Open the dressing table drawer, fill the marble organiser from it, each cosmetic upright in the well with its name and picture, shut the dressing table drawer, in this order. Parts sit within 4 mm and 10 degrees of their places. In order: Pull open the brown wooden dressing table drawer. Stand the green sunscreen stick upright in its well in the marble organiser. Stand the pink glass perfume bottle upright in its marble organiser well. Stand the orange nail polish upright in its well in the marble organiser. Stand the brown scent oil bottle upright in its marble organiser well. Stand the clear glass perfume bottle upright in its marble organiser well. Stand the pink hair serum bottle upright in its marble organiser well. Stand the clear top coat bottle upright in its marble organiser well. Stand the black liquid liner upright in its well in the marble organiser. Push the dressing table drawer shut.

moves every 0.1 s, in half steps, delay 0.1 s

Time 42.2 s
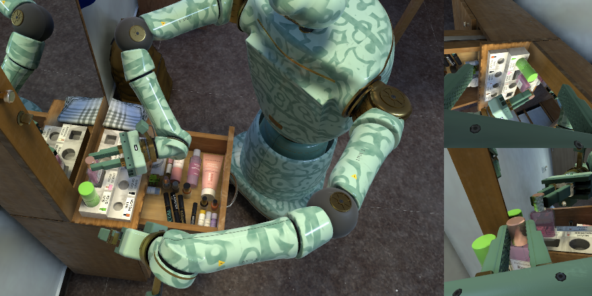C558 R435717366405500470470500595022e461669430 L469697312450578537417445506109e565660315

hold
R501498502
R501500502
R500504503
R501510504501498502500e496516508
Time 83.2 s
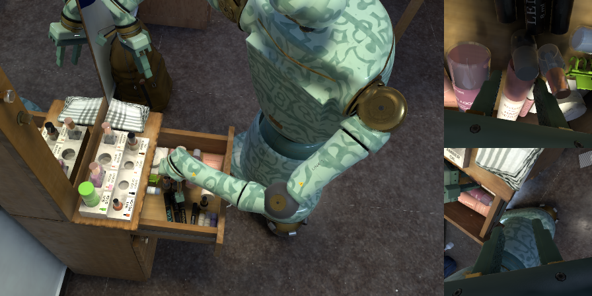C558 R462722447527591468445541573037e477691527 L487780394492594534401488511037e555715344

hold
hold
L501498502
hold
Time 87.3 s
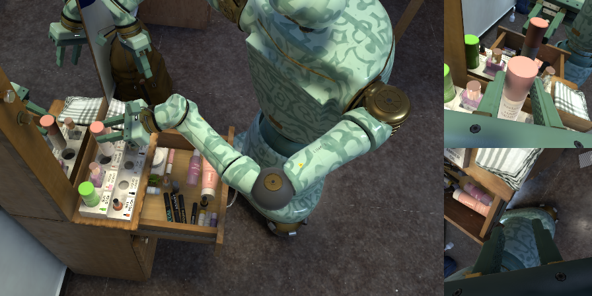C558 R461722447527591468445541573037e477691527 L439709384407537496494498600033e543684337

hold
L503500500500500500500
L503500500
hold
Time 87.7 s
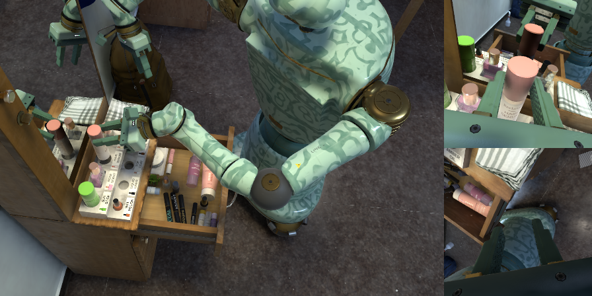C558 R462722447527591468445541573037e477691527 L437712384406534497497500600033e543686338

hold
L502508499
L502516496
L500518497
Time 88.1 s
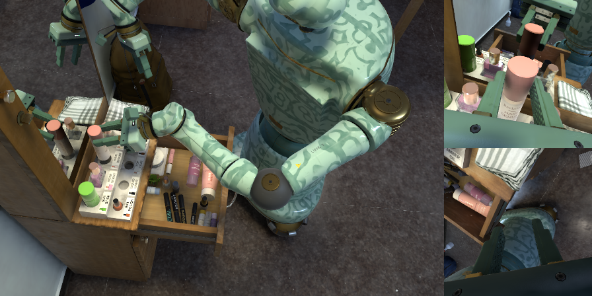C558 R462722447527591468445541573037e477691527 L437713384406534497497500600033e543686338

L502514499
L501512502
L502512499
L500508500
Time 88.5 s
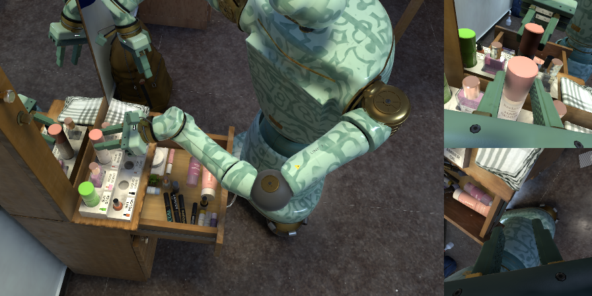C558 R462722447527591468445541573037e477691527 L437716384406534497497500600033e544689338

hold
hold
hold
L503508500
L503518500
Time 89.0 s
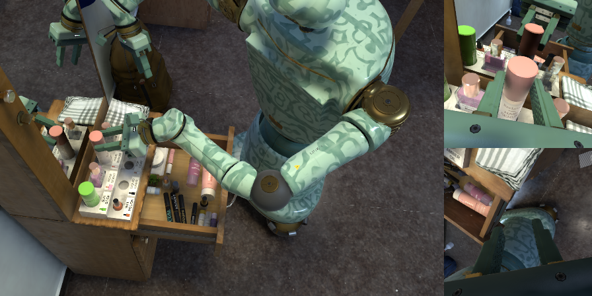C558 R462722447527591468445541573037e477691527 L437718384406534497497500600033e544689339

L503522500
L501518502
L500510500
L500504500500500500515
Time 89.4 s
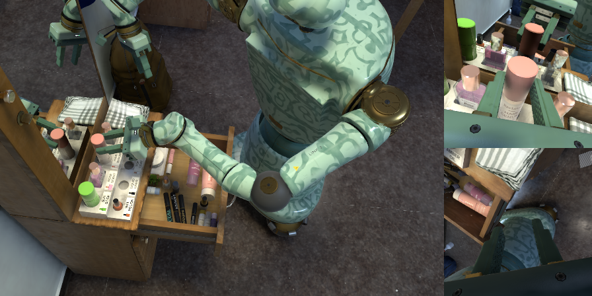C558 R462722447527591468445541573037e477691527 L437722384406534497497500600033e544692339

hold
hold
hold
hold
hold
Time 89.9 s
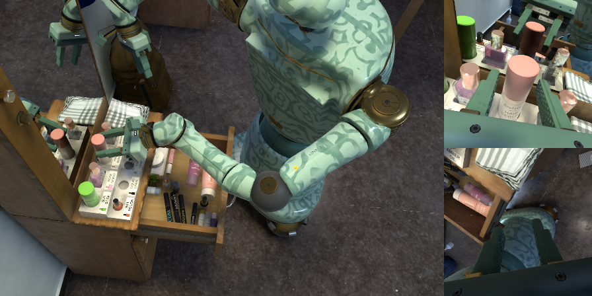C558 R462722447527591468445541573037e477691527 L437722384406534497497500600048e544692340

L528488501
L557482503500500497500
L571490502501502484500
L570506503500504470500
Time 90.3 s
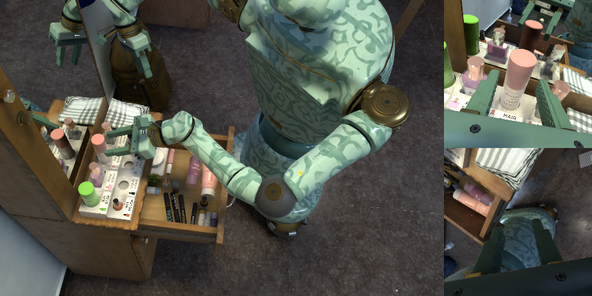C558 R462722446527591468445541573037e477691527 L445720384407536497497500600048e547693336

L565524504497506462500
L562540504497506460483
L561556502499506458500
L561566502500506460500
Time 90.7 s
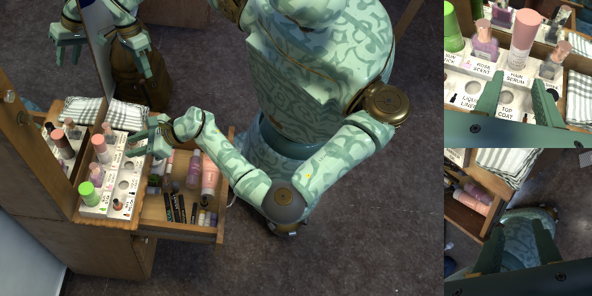C558 R462722447527591468445541573037e477691527 L458726384419558500501502600031e549686330

L562570499500506460500
L562572499499506458500
L563574501497506460500
L563574501497506460500
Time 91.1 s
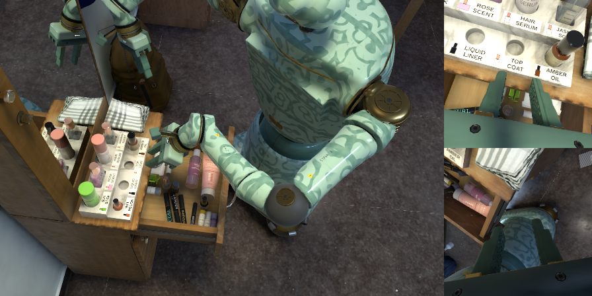C558 R462722446527591468445541573037e477691527 L471741384439579503506501600031e550684328

L562574499499504461500
L556572498500504463500
L536568501500504473500
L513556500499502486500
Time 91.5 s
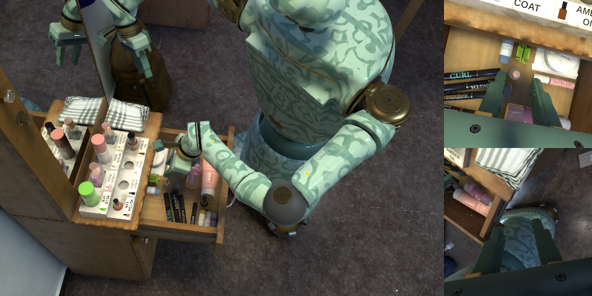C558 R462722447527591468445541573037e477691527 L483757384462592504510500600031e550686329

L500532503
L501510502499500498500
L500498500
hold
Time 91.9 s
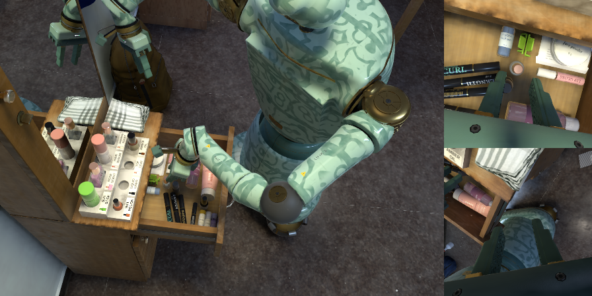C558 R462722447527591468445541573037e477691527 L483763384466594503510500599031e549689331

L500502500
L497516500
L494530499
L490538500502502499500
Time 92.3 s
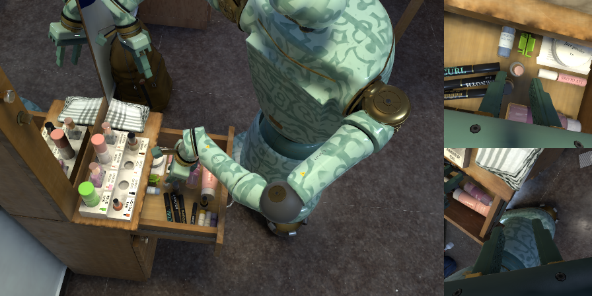C558 R462722447527591468445541573037e477691527 L482765384466594503510500599031e549690332

L488540501
L488536501500500500500
L491528502
L496516501
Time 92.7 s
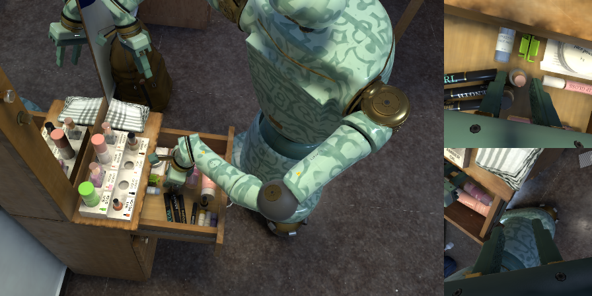C558 R462722447527591468445541573037e477691527 L480773384466594504511500599031e548695335

hold
hold
L501498502500500500479
hold
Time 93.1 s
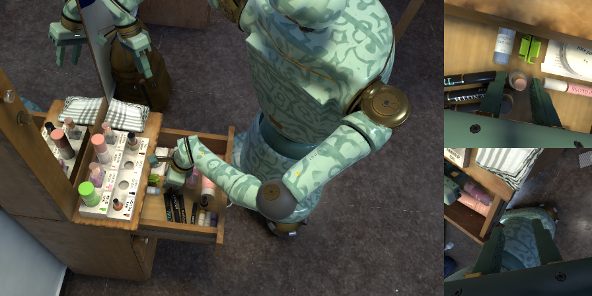C558 R462722447527591468445541573037e477691527 L480774384466594504511500599028e548697336

hold
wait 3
L500474500
L500446500
L500424500
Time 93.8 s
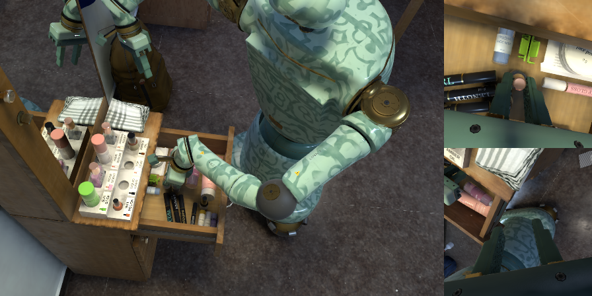C558 R461722446527591468445541573037e477691527 L480773385466594504511500599016e548696336

L499416498
L495408496
L492402493
L488398494e494430489
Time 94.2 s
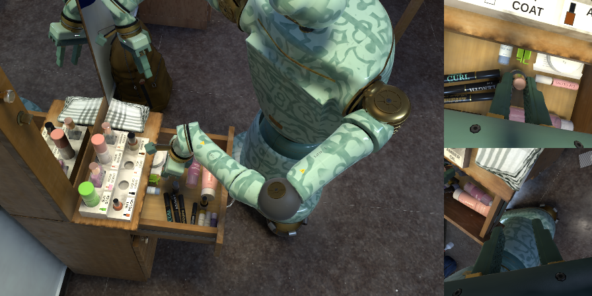C558 R462722447527591468445541573037e477691527 L479756384466594504511500599016e547685332

L481402494e493432498
L458414497
L435434496
L415458496
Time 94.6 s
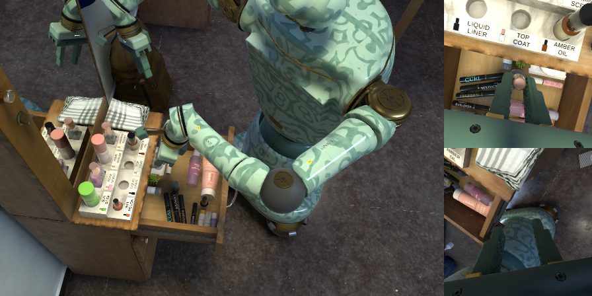C558 R462722447527591468445541573037e477691527 L474736383466594504511500599016e545672332

L410478497
L430500500
L456518501
L479516498
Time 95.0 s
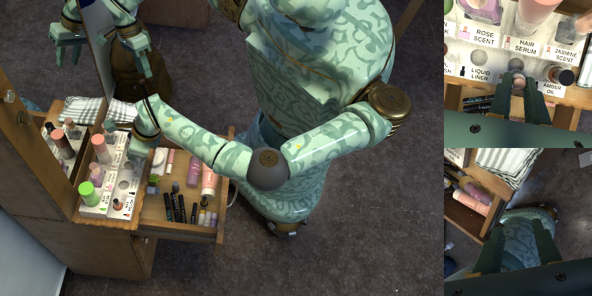C558 R461722447527591468445541573037e477691527 L457731382467594504511499599016e538672343

hold
L500500500
hold
hold
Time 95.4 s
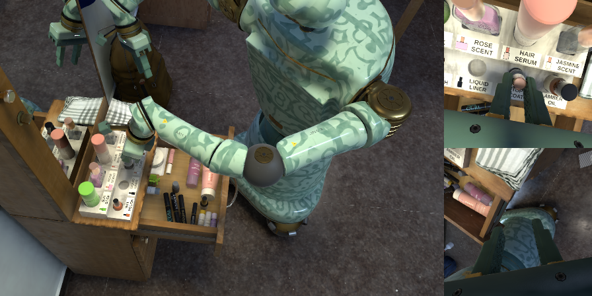C558 R462722447527591468445541573037e477691527 L454733382466594504511500599016e537674346

L503506500500500503500
L503514500
L503516500500500503500
L502514499
